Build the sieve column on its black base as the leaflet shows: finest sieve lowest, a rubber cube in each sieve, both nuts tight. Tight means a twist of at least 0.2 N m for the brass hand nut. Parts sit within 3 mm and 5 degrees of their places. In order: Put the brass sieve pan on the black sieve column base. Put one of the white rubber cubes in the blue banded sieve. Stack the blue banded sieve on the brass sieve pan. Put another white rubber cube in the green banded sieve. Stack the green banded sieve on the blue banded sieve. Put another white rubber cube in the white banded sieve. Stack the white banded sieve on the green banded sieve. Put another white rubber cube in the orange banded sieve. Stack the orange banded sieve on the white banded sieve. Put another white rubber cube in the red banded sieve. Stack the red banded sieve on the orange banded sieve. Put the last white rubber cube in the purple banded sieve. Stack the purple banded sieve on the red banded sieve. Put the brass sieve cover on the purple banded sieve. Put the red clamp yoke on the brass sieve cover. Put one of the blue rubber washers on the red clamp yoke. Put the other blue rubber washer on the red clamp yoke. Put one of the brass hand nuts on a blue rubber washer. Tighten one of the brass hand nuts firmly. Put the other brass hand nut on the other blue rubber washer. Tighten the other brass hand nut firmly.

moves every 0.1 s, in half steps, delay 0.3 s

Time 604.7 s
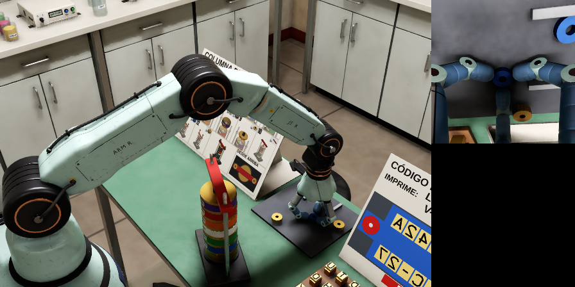C536 R555731474500600500600500504024t500480632i517510633m482510633e488617451

Rt500499500i499500499m501500500
Rt500501499i497498497m503498498
Rt500502498i495497496m505497496
hold
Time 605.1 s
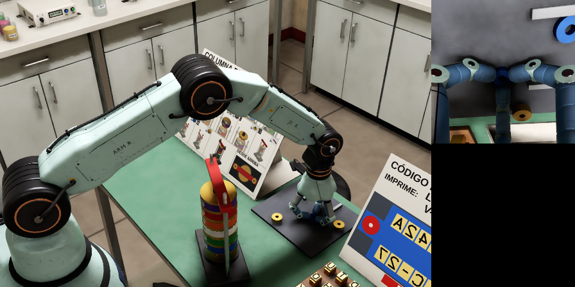C536 R555731474500600500600500504018t500482633i514508634m485509633e488617451

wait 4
R500500500
R500492500
R500478500
R497456500
R489440498500496500500t500504498i494497496m505497497
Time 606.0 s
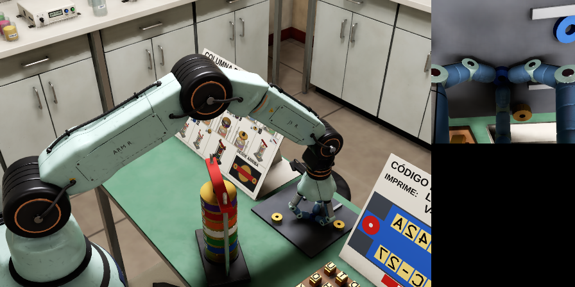C536 R555731474500600500600500504018t500482632i513507633m485508632e488616451

R466426493500484500500
R441418490500474500500
R428416487500468500500
R426418487499466501500
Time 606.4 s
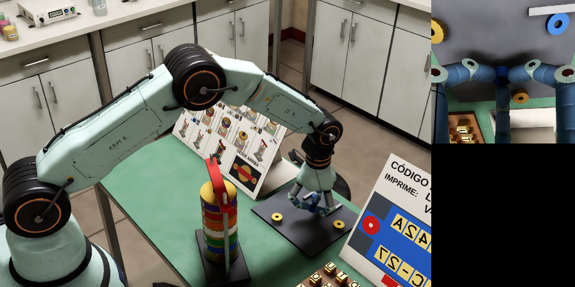C536 R552719473500600500600500509018t500482632i513507632m485508632e483606449

R424418486499466501500
R423420487499466501500
R421420486497466503500
R424420486499466504500
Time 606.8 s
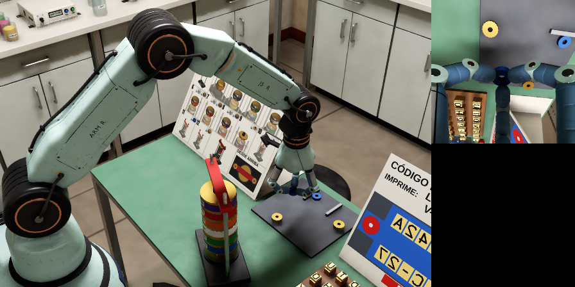C536 R539703471501600500596499530018t500482632i513507632m485508632e472592446

R427418485500468503500
R427418485499468501500
R426418487499466501500
R426418487499466501500
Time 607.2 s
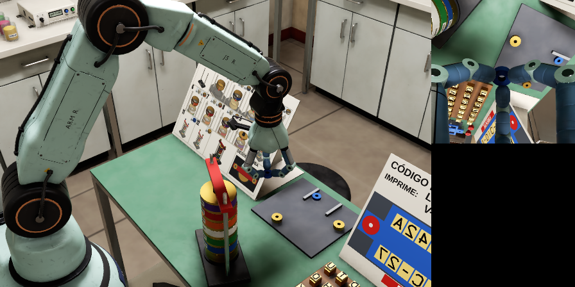C536 R522685468501600500585499553018t500482632i513507632m485508632e455577441

R424428488499468501500
R424442488499470504500
R430456491499474504500
R443470494499480501500
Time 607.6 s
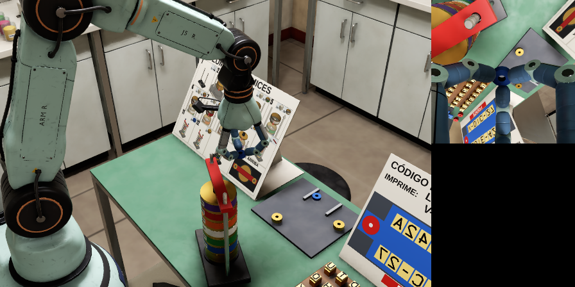C536 R504665464502600500568499574018t500482632i513507632m485508632e430565432

R467484497499488501500
hold
R500500500
hold
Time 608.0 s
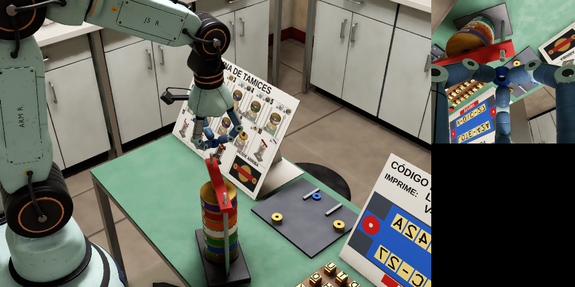C536 R492658462501600500556500583018t500482632i513507632m485508632e418563427

R500502500
R500514503t500505497i494496496
R499528504
R500530503
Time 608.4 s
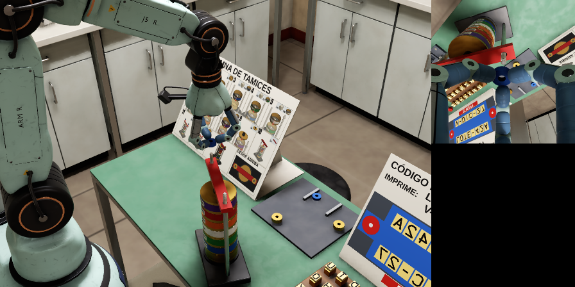C536 R492658462500600500555500583018t500482632i513507632m485508632e419563427

R500526500
R500520500
R500514500
hold
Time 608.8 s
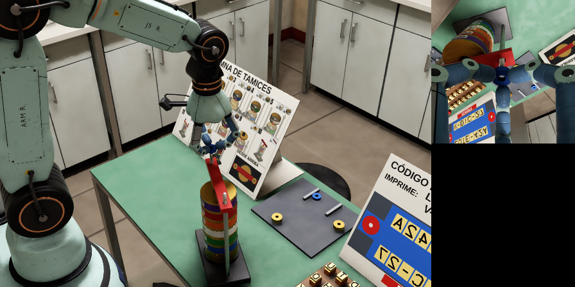C536 R492664463500600499555500583017t500482632i513507632m485508632e421563428

R500502500
hold
hold
R500512500
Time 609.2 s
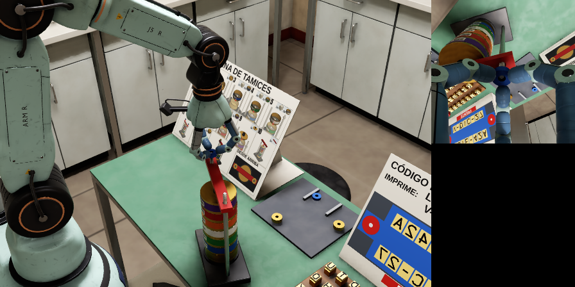C536 R492666463500600500556500583017t500482632i513507632m485508632e422563429

R500524500
R500526500
R500520500t500504498i495497497m504498498
R500512500t500501499i498499499m501499499
Rt500499500i501501500m499501500
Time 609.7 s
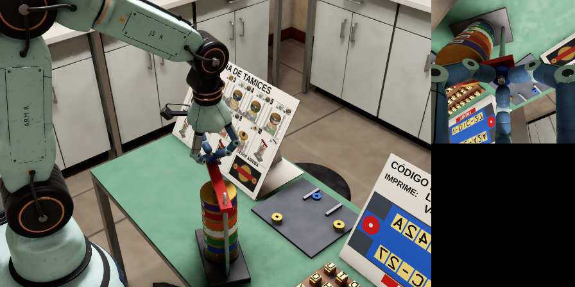C536 R492670463500600500556500583017t500482632i513507632m485508632e423564429

Rt500496500i503502500m497502500
Rt500494500i505503500m495503500
Rt500494500i508504500m494503500
Rt500497500
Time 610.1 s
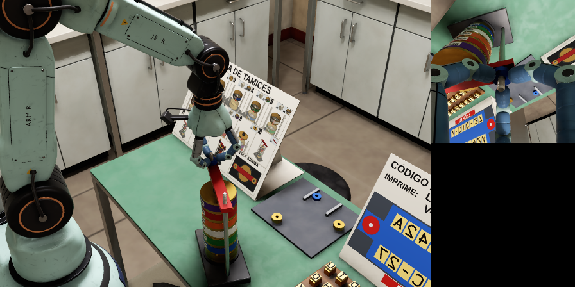C536 R492672463500600500556500583020t500481632i514508632m484509632e424564430

hold
Rm499501500
hold
hold
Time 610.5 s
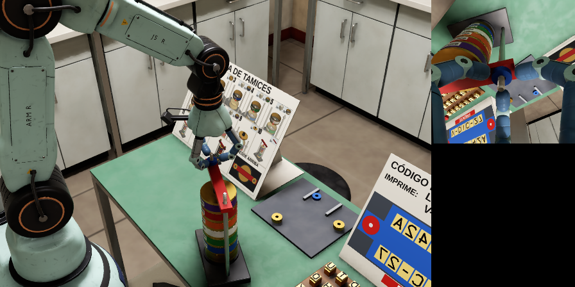C536 R492672463500600500556500583033t500475632i521512632m479512632e424564430

hold
R500470500
R507446501i499500500
R537462504500498500500
R571498510500494500500
R587520514501492501500
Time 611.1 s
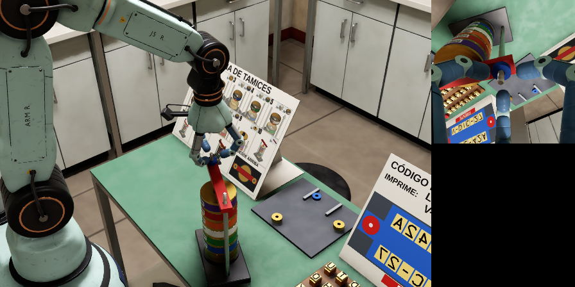C536 R492666463500600500556500583034t500475632i522512632m478512632e422563429

R586530515500494500500
R580542518499494499500
R578552524500494497500
R574564532501494499500
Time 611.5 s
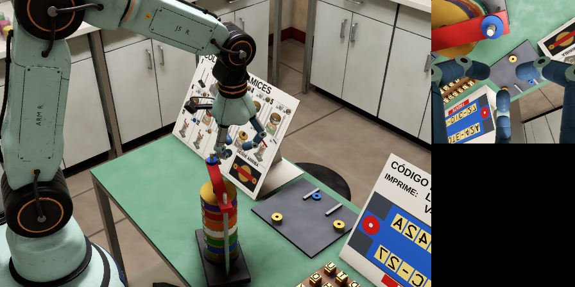C536 R509668466499600500552500586033t500475632i521512632m478512632e436567434

R570574536501494499500
R569578537500494497500
R569580537500494497500
R569578537501494499500
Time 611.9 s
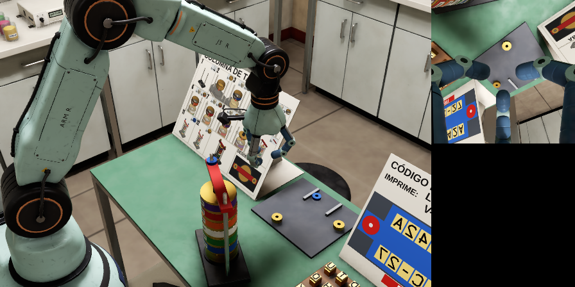C536 R525681472499600500548500588033t500475632i521512632m478512632e454577442

R573578539501494499500
R573576539501494499500
R571576540500494497500
R570576544500494497500
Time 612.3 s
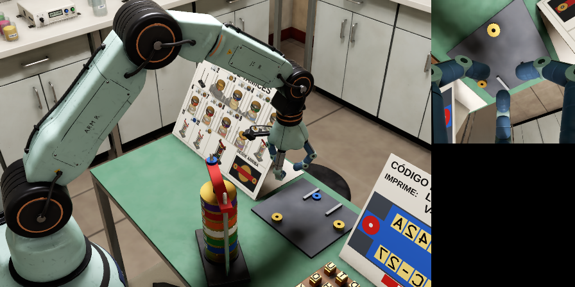C536 R538696479499600500545501589033t500475632i521512632m478512632e467588448

R565574548501494499500
R552564544501494499500
R539550535
R521528522
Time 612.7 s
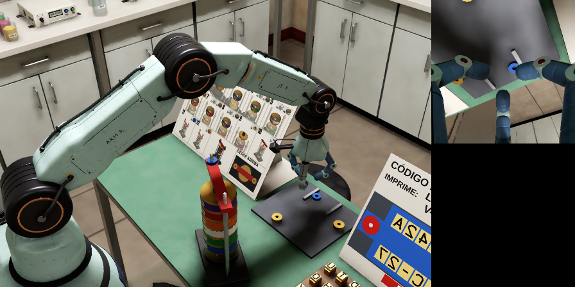C536 R555715490499600500540501592033t500475632i521512632m478512632e484613457

hold
hold
hold
R496520504t500498500i502501500m499501500
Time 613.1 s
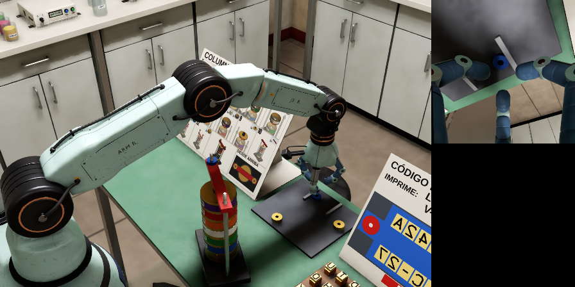C536 R560722494499600500539501592033t500475632i521512632m478512632e488624460

R492538506
R493538505
R497528503
R500524500
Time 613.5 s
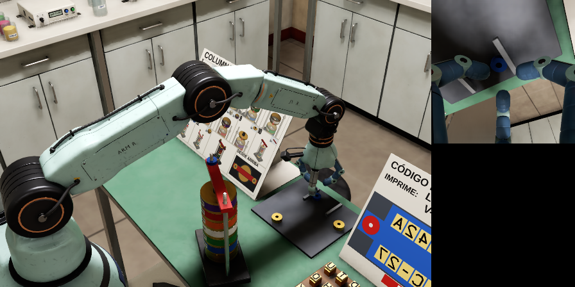C536 R559726495500600500539500592036t500474632i522513632m478513632e488626461

R501518501
R501510501
R500504500
hold
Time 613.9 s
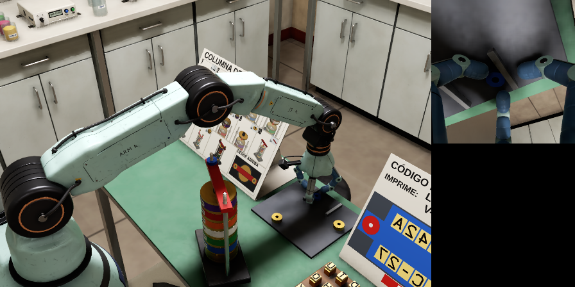C536 R559731495500600500539500592037t500473632i523513632m477513632e489629461

Rt500506500i496498500m504497500
hold
Ri496498500m504497500
Rt500503500i496498500m504498500
Rt500499500i499499500m501500500
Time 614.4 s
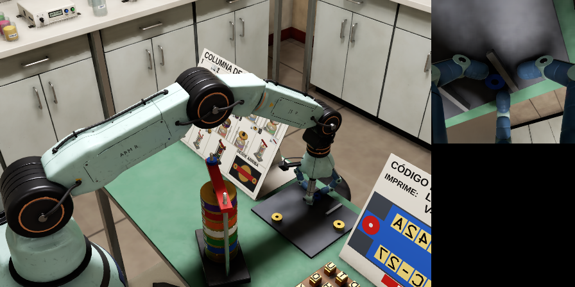C536 R559731495500600500539500592032t500476632i521512633m479512633e489629461

Rt500501499i496498498m504498498
Rt500503498i495497497m505497497
hold
hold
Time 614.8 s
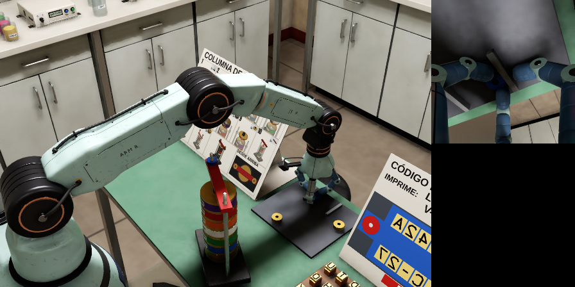C536 R559731495500600500539500592025t500479632i518510632m482510633e489629461

Ri499499500m505496498
R497500500
R493498496
R488496489
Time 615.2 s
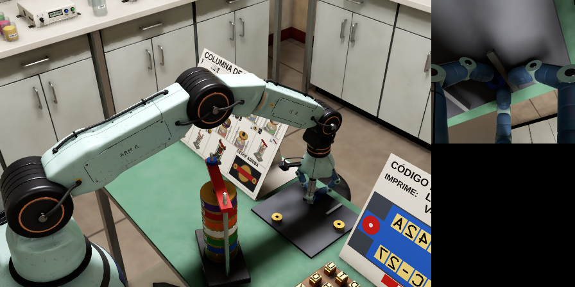C536 R559731495500600500539500592021t500479632i513508630m483511632e489629461

R484498482t500503499m503496497
R481498483t500502499i501500500m502496498
R481500483i501500500m501496498
R481500483500498500500t500502499i501501500m500497499
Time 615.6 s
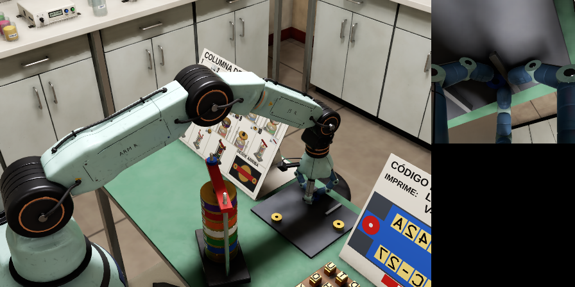C536 R557731494500600500539500592021t500479632i513508631m485511633e488625460

R484502482
R486502485t500501499
R491502492t500501500m501499500
Rt500499500i500499500m500501500
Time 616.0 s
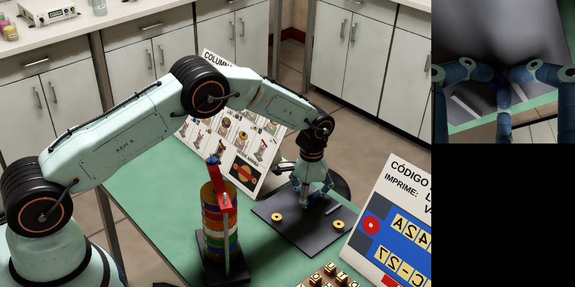C536 R553731490500600500538500593022t500479633i515509631m484511633e486620459

Rt500496500i502500500m498502500
Rt500494500i504502500m496503500
Ri506504501m494503500
Ri506503501
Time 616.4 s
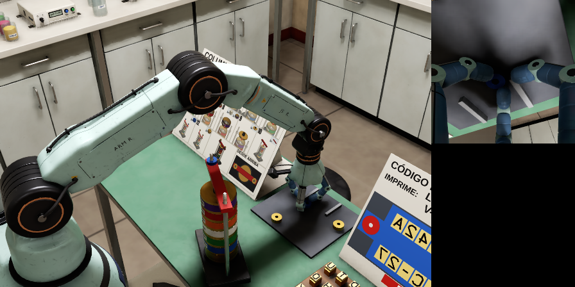C536 R551731489500600500538500593023t500479633i516509631m484511633e486618458

Ri504502501m497500500
hold
hold
R500498500
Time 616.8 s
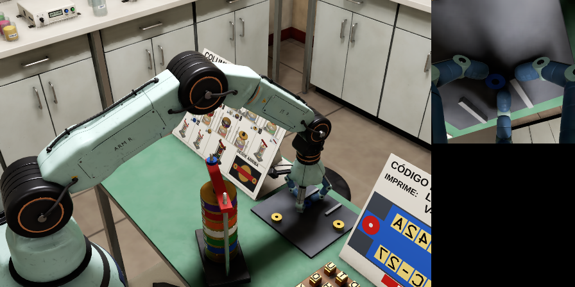C536 R551731489500600500538500593036t500473633i522512632m478514633e486619458

R500482500
R501466499500498500500t500502500m501500500
R503466497500488500500t500504499i497498499m504498498
R504474496500476500500t500501500i500500501m501500500
R504484496500470500500t500502499i497499499m503498499
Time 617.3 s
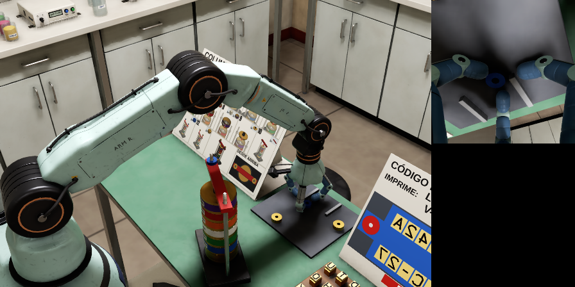C536 R552729489500600500538500593037t500473633i523513632m477513633e485616458

R504488496500470500500t500500501i500500501m499500501
R504488493500470500500
R504488493499470501500
R504492496499476501500
